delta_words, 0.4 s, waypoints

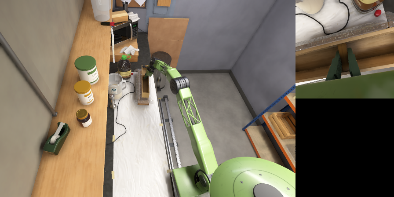R 69 1304 1254, -42 91 -1, -3 0 100, 17. Base. Camera 1443, 6 80 60, 100 -8 0

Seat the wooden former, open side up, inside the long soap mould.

R left 15 down 20 near 5 tipaway 0 close 16 B499500500
